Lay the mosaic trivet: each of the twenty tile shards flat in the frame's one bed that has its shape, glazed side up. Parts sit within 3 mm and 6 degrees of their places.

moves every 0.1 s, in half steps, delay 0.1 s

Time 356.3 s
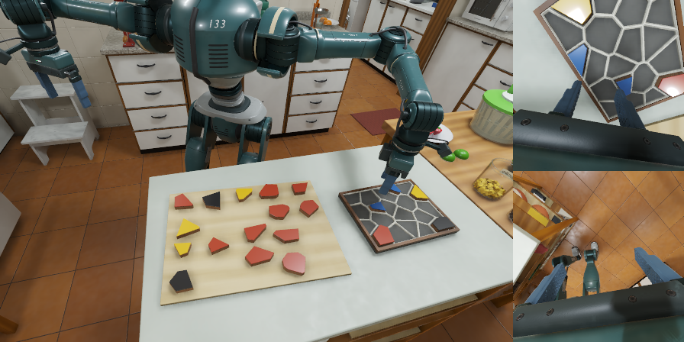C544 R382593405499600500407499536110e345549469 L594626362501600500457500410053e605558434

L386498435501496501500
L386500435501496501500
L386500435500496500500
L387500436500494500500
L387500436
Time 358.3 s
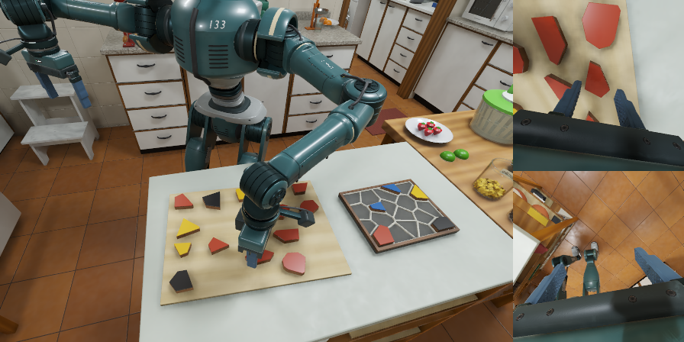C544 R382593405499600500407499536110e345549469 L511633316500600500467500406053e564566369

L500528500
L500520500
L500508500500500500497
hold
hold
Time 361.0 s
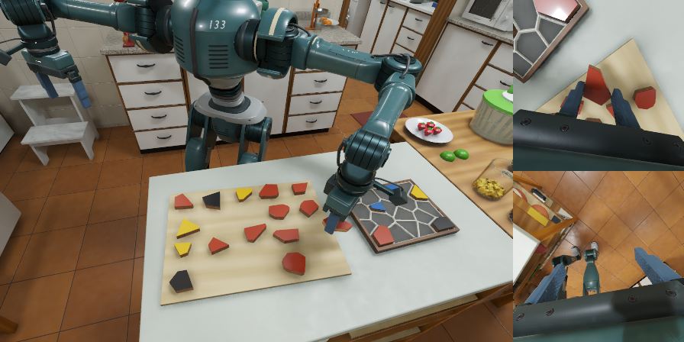C544 R382593405500600500407499536110e345549469 L562624332500600499432500427043e597561403

L621500540501528499500
L621500540501530499500
Re500500500 L619500541500530500500e518500560
L619500541500528500500e516504554
L621500540500528500500
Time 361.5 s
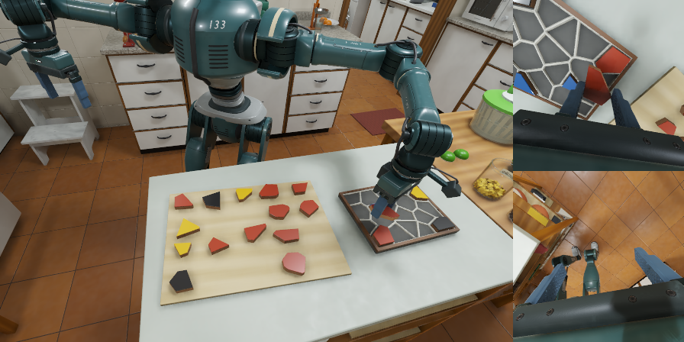C544 R382593405499600500407499536110e345549469 L594624343500600500415500448043e603560420

L621504540500528500500
L619510538500528500500
L614516538500528500500
L587524530499522499500
L556526518499514499500
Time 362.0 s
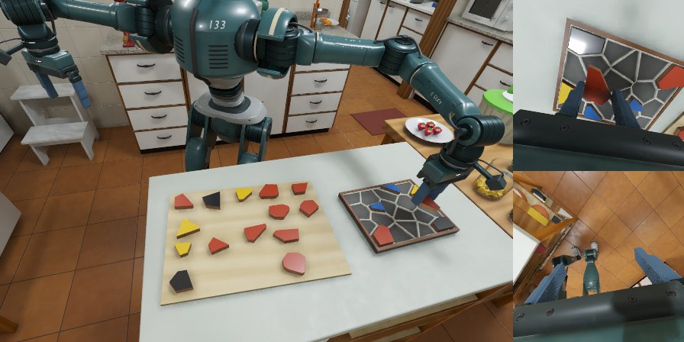C544 R382593405499600500407499536110e345549469 L626626353499600500405499470043e604559425

L525516506
hold
hold
hold
L500500500
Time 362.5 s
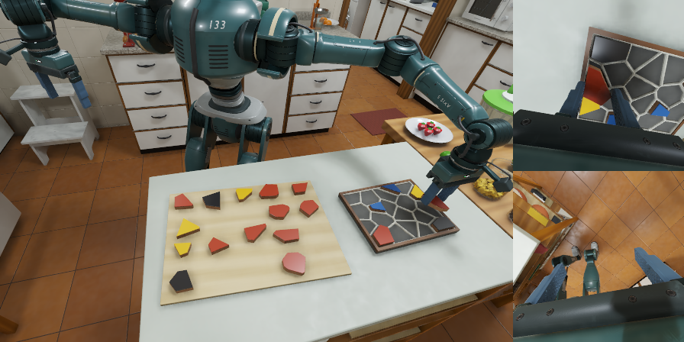C544 R382593405499600500407499536110e345549469 L630629355500600500403500474043e604560424

hold
L499504501500502497500
L500514503
L500520503500502497500
L499522501
L499520499
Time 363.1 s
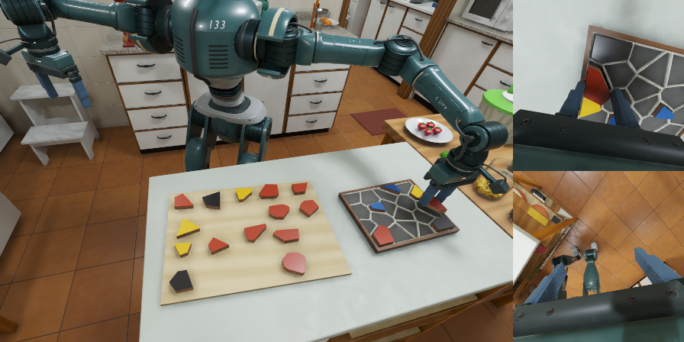C544 R382593405499600500407499536110e345549469 L631632355502600500403501475043e604559425

L500518500e501508499
L500512500
hold
L500502500500500500506
hold
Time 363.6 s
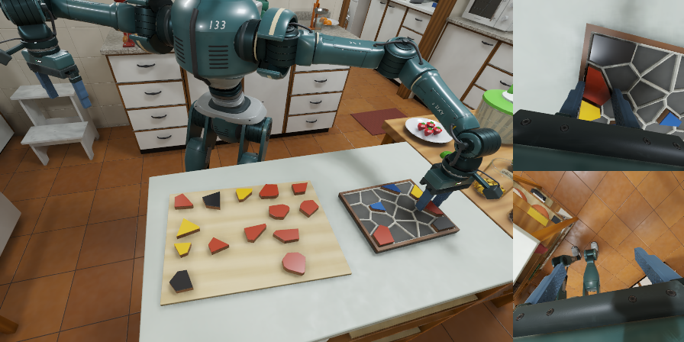C544 R382593405499600500407499536110e345549469 L630636355502600500403502476044e604561424

hold
hold
L501494501
L501482501
L493472501
L480468500
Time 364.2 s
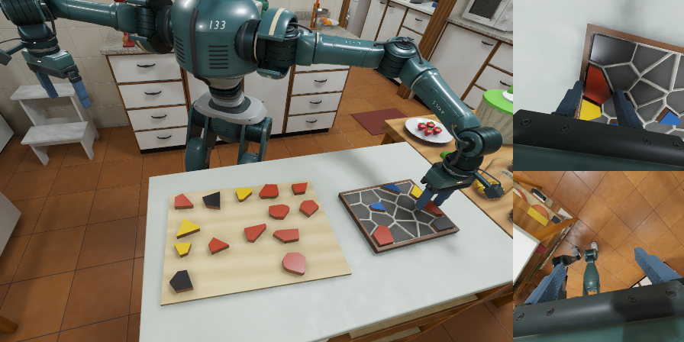C544 R382593405499600500407499536110e345549469 L630633355502600500403502475049e604560425

L459470503500500500508
L431474505500498500500
L405480508e504498530
L387488508501498501500e502504526
L375496508
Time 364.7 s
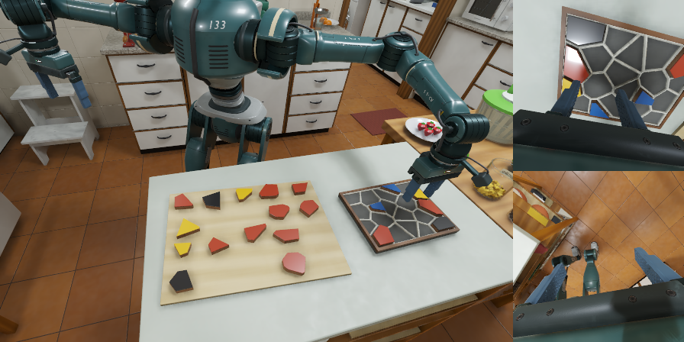C544 R382593405499600500407499536110e345549469 L613626357502600499403502475057e605559432

L370500508501498501500
L368500509
L371500510501498501500e499504479
L371502510501498501500e498508469
L370502508500496503500
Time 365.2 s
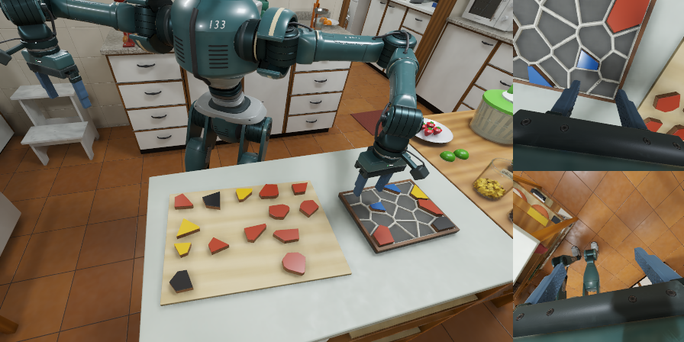C544 R382593405499600500407499536110e345549469 L579626359502600500404502473057e604559428

L371500510
L371500510501498501500
L372500508
L372502508501498501500
L372502508
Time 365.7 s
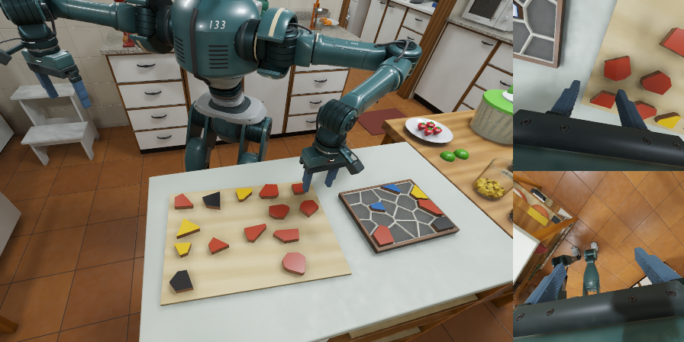C544 R382593405499600500407499536110e345549469 L545626361501600500404501471057e599561409

L372502508500498500500
L371504510500498500500e438512391
L372510508e423510393
L392514506500498503500e423508413
L425520505e441514443
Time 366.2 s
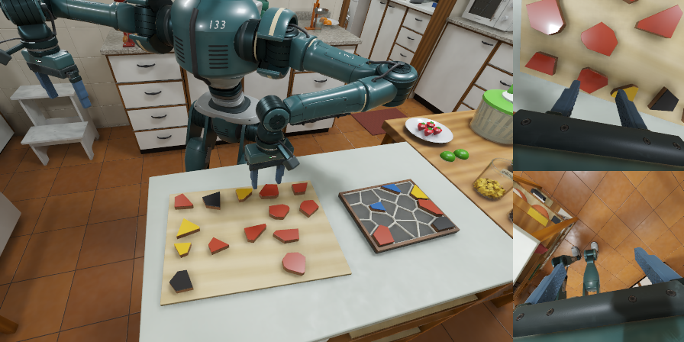C544 R382593405499600500407499536110e345549469 L514627364501600500405501470057e585564386

L460516502e468512472
L484508501e488504490
L497502500500498500500
hold
hold
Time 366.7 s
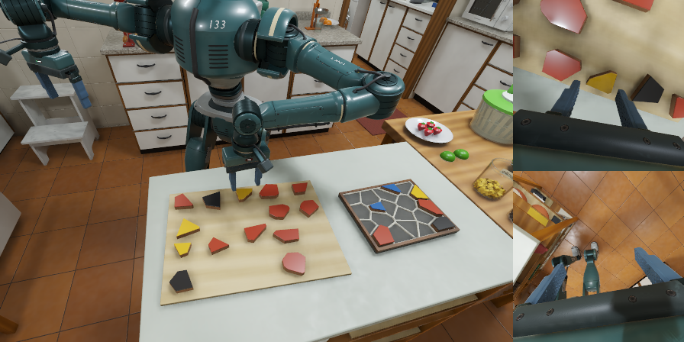C544 R382593405499600500407499536110e345549469 L503631365500600500405500468057e577566377

L499510499499500501500
L497520497
L497528497
L499530499
L499520501
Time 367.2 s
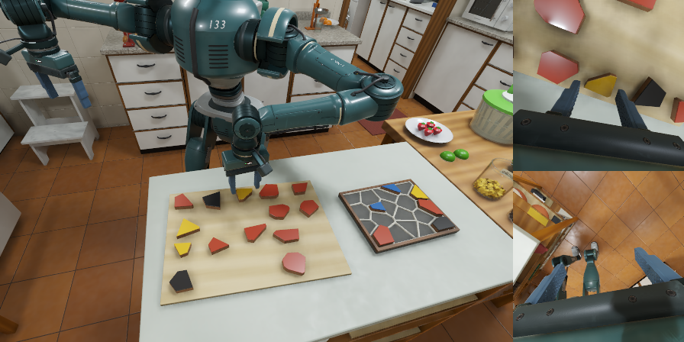C544 R382593405499600500407499536110e345549469 L502635364500600500405500468057e576568377

L500508500499500499497
hold
L500500500500500500497
hold
L501500499500500500497
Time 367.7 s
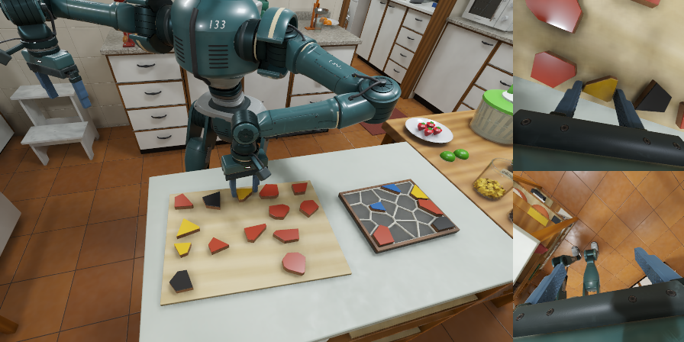C544 R382593405499600500407499536110e345549469 L502637364500600499405500468051e576568377

hold
L500500500500500500497
hold
L501498501
L501488501
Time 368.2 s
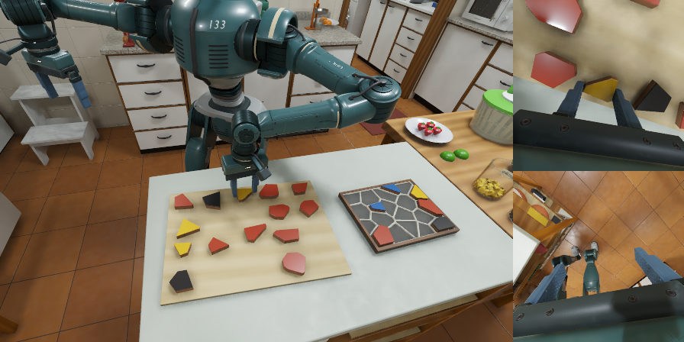C544 R382593405499600500407499536110e345549469 L502637364500600499405500468047e576568377

L503474500500502500500
L510460499500508500500
L523452498500516500500
L548456496500532500500
L574464493500546500500
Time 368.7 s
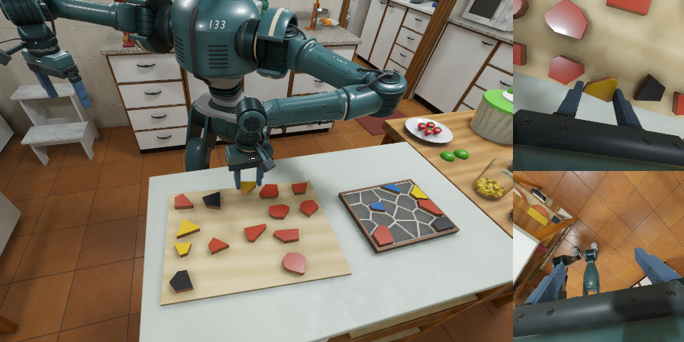C544 R382593405500600500407499536110e345549469 L508627364500600499402500481047e581564381

L595478490500560500500
L608490489501570499500
L613496489501574499500
L613498489500576500500
L615500487500576500500
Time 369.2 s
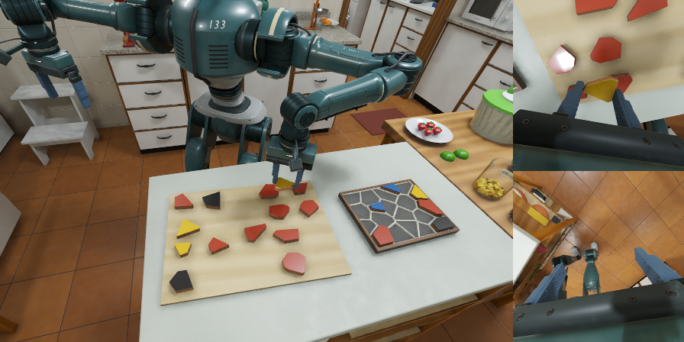C544 R382593405500600500407499536110e345549469 L536624361500600499409500541047e598561405

L616500489500576500500
L613500489500576500500e524498574
L613500489500576500500e517502561
L615500487501574499500e511502553
L615500487499574499500
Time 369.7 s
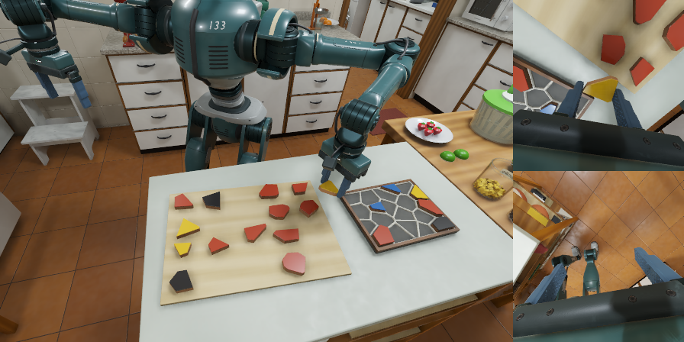C544 R382593405499600500407499536110e345549469 L564624358499600500449500586047e603560421

L613502489499576499500
L615504487500576500500
L615510487500576500500
L609516487499572499500e501504504
L585522491499556499500e501510499
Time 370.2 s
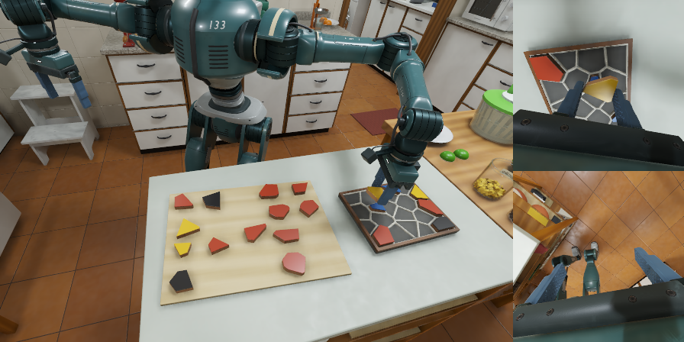C544 R382593405499600500407499536110e345549469 L598626354500600500521500598047e604559429

L551526493499536499500e499504493
L521518496499518499500
L507506499
hold
hold
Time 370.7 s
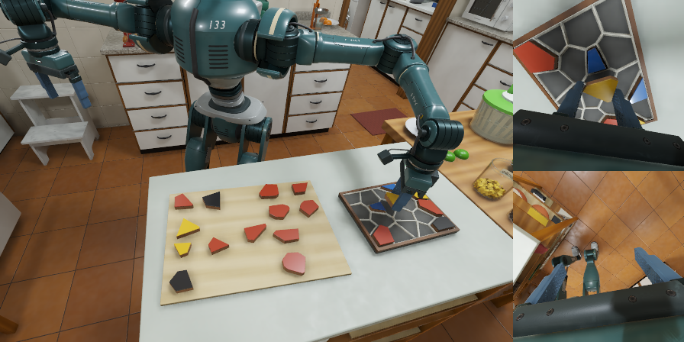C544 R382593405499600500407499536110e345549469 L605629353500600500537500593047e604560428

hold
hold
L497500500
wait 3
L499508499501500501500
L499516499
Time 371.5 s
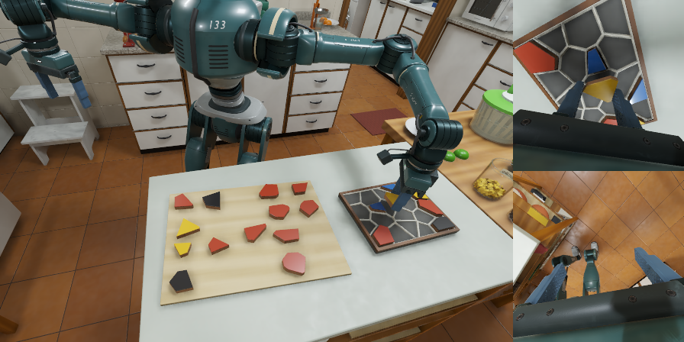C544 R382593405499600500407499536110e345549469 L604629353500600499537500593047e604560428

L500522500
L500522500
L500520500
L500516500
hold
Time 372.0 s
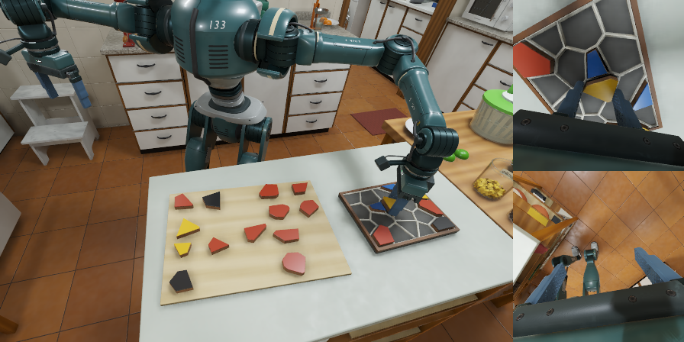C544 R382593405499600500407499536110e345549469 L604634353500600500537500593047e604560426

L500502500500500500506
hold
hold
hold
hold
L500488500
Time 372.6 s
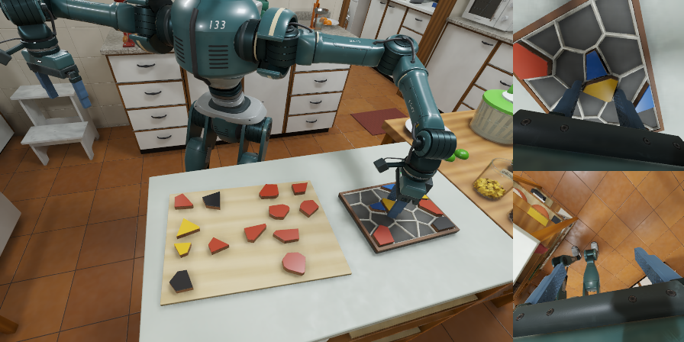C544 R382593405499600500407499536110e345549469 L604636353500600500537500593053e604560426

L499476499
L490470498500492500500
L477470499500484500512
L456472497501470499500
L436476497501454499500e500504494
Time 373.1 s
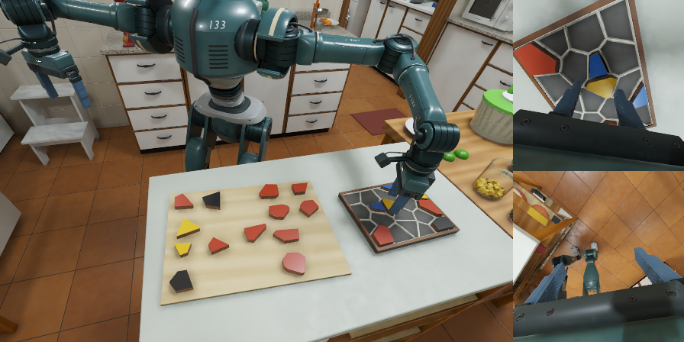C544 R382593405499600500407499536110e345549469 L602630353500600500532500595054e604559427

L417486494500440500500e499506487
L405492493500432500500e496504479
L400498493501428501500e495502469
L400500493501426501500e494504462
L400500493500426500500
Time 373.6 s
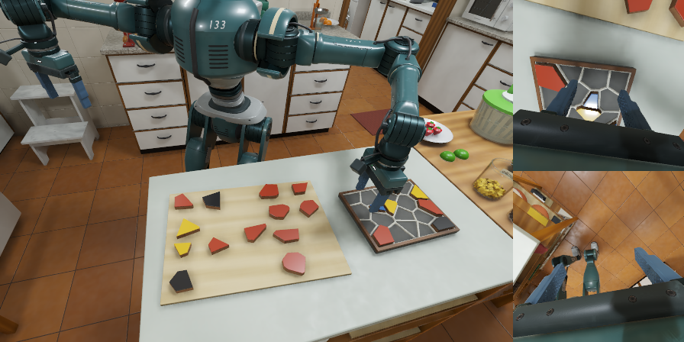C544 R382593405499600500407499536110e345549469 L577626351500600500472500596065e603560421

L400500493501426499500
L400500493500426500500
L401500495500426500500
L401502495500428500500
L400502493500426500500
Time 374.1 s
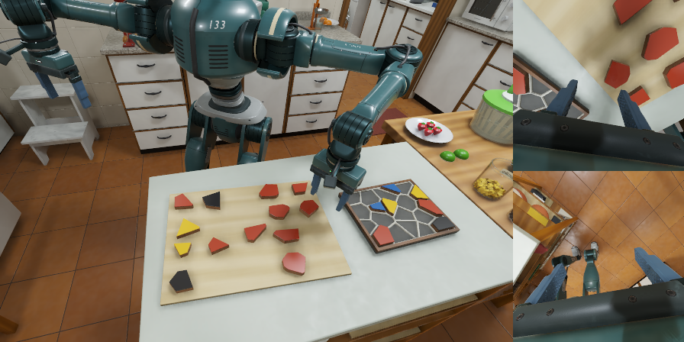C544 R382593405499600500407499536110e345549469 L553626350500600500422500563065e600561409

L401506492500426500500
L405512493500430500500
L427518495500446500500
L455520496500466500500
L482512498500482500500
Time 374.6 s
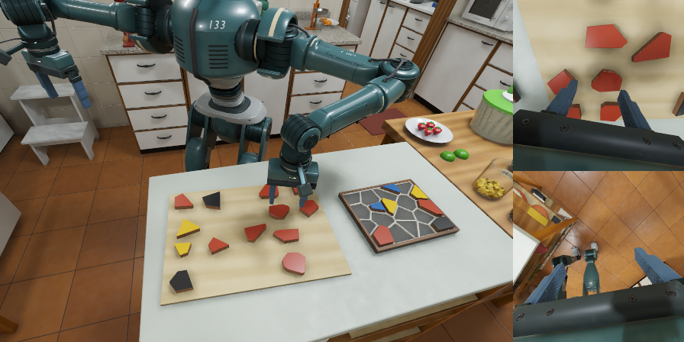C544 R382593405499600500407499536110e345549469 L529629348501600500400501507065e590563391

L494504500
hold
hold
hold
hold
L503500500
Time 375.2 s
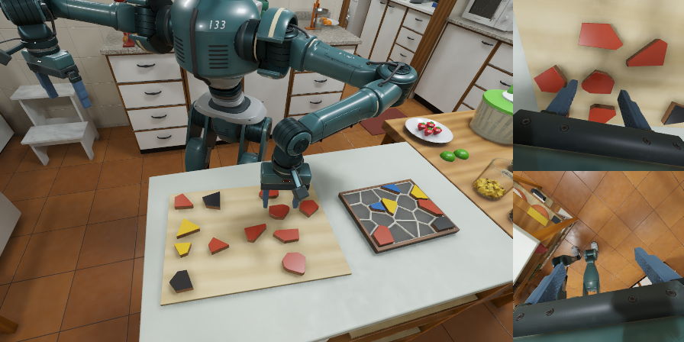C544 R382593405499600500407499536110e345549469 L526630348500600500400500499065e589564389

hold
hold
hold
L500512500499500501500e503492500
L501522501499502501500e501494501
L500528500497502500500e500504500
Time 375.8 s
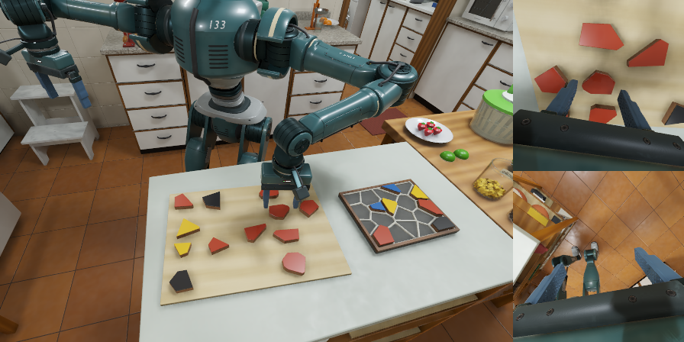C544 R382593405499600500407499536110e345549469 L526631348500600500400500499065e589564390

L500530500
L500520500
L500508500500500500497
hold
L500500500500500500497
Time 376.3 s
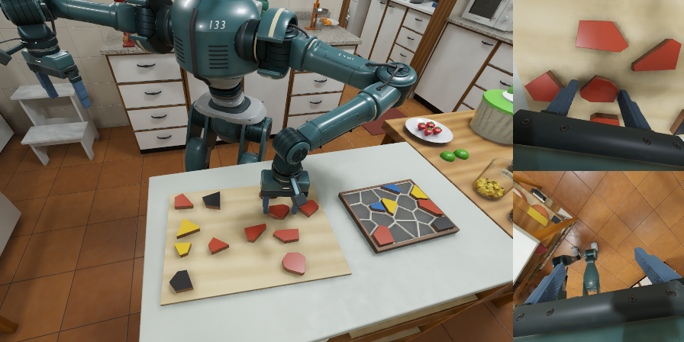C544 R382593405499600500407499536110e345549469 L526637348500600499400500500062e588565389

hold
L500500500500500500497
hold
L500500500500500500497
hold
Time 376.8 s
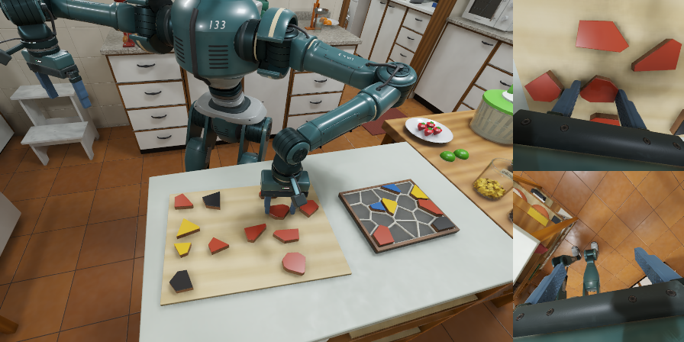C544 R382593405499600500407499536110e345549469 L526637348500600499400500500055e588565389

L500498500500500500497
L500486500
L501474501
L511460500500502500500
L527452496500504500500
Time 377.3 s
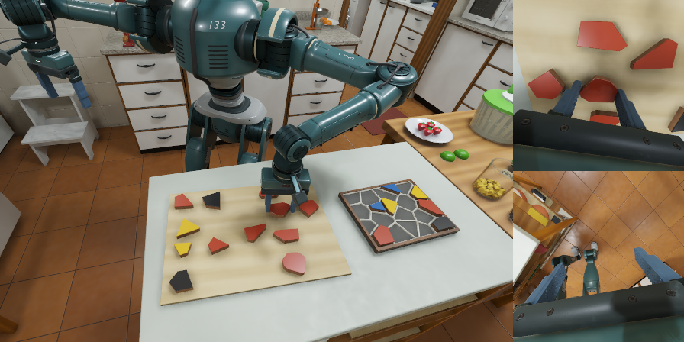C544 R382593405499600500407499536110e345549469 L527633349500600499400500500055e589564391

L552456497501508501500
L578464495500512500500
L602478494500514500500
L615488493500516500500
L622496495501518499500
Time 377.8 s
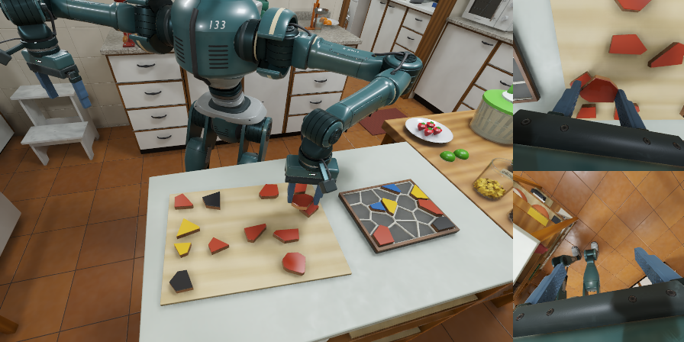C544 R382593405499600500407499536110e345549469 L546624347500600499400500510055e598561405

L623500493501520499500
L623502493500520500500
L622504492500518500500e513500540
L622510492500518500500e511502529
L616516494500518500500e507500521
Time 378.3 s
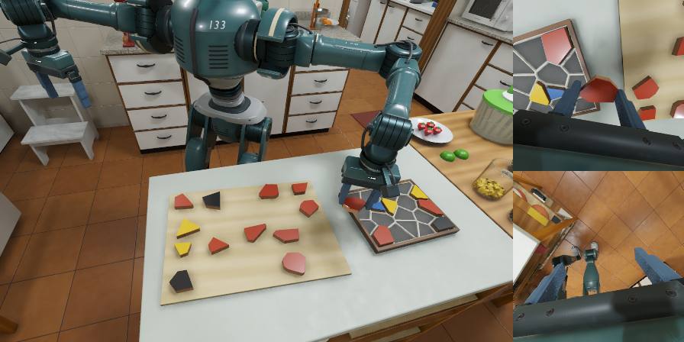C544 R382593405499600500407499536110e345549469 L579625345500600500404500527055e602560418

L589522495500514500500e503498509
L557526496500510497500e501500501
L524518496e501502499
L507506499
L500500500500500500500
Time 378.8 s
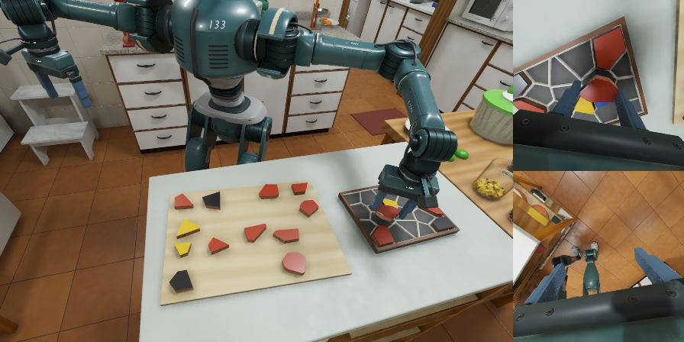C544 R382593405499600500407499536110e345549469 L596629344500600500407500536055e603560418

hold
hold
L497506500497500500500
L496514498
L499520499
L500522500
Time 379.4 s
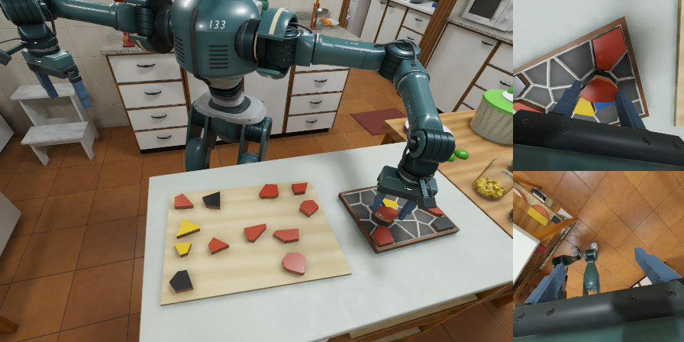C544 R382593405499600500407499536110e345549469 L595631344500600499407500536055e602560418

L500520500
L500516500
hold
L500504500500500500506
hold
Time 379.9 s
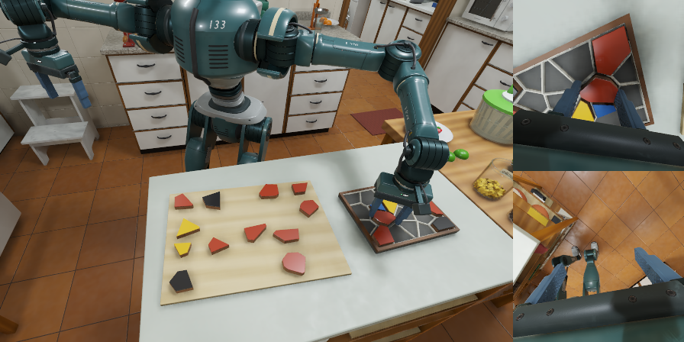C544 R382593405499600500407499536110e345549469 L596635344500600499407500536055e602560417

hold
hold
L500498500
L500488500
L497476500
L487470498500498500500
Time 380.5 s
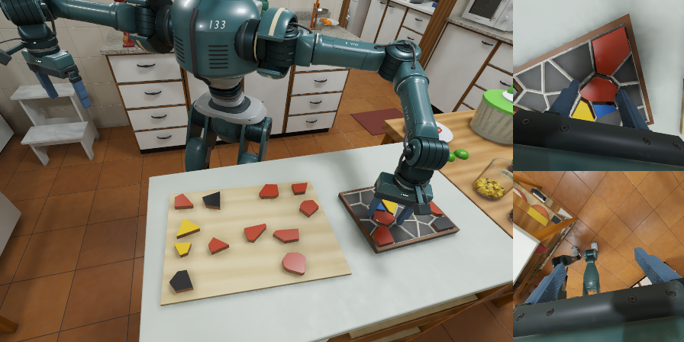C544 R382593405499600500407499536110e345549469 L596635344500600499407500536061e602560418

L475468494500496500513
L451472489500494500500
L425478483500490500500
L403486479501486499500
L389492476501484499500
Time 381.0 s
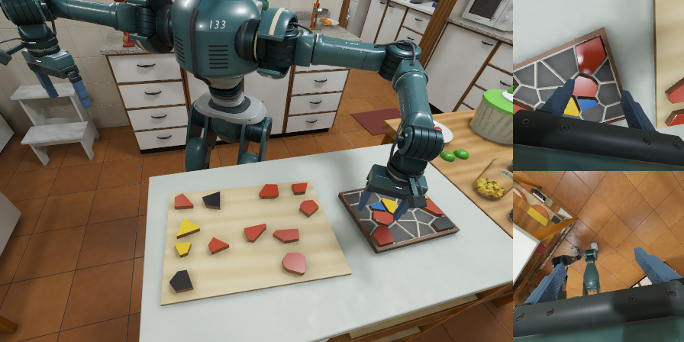C544 R382593405499600500407499536110e345549469 L583627341500600499404501530074e601560413

L382496474501484501500
L382500474501482501500
L383502476500482500500
L383504476500484500500
L382508474501484501500e452504424
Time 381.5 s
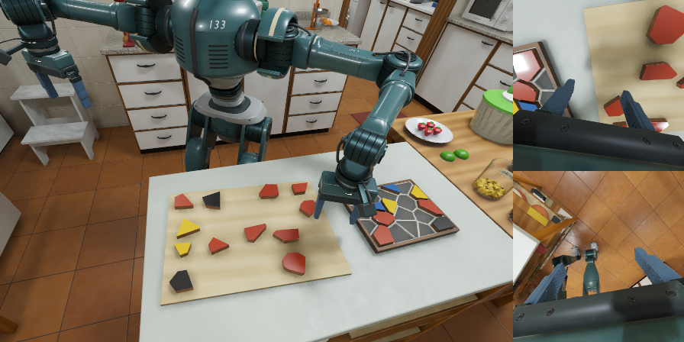C544 R382593405499600500407499536110e345549469 L551626335501600500401501514074e593563395

L387512475501484501500e445500425
L416516481500486500500
L448520489500492500500
L476514495
hold
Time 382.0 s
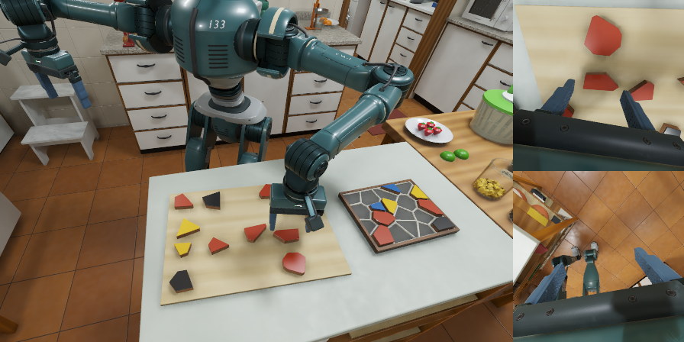C544 R382593405499600500407499536110e345549469 L529630330500600501400500504074e582563382

hold
hold
L501510501497500500500
L501520501
L501528501
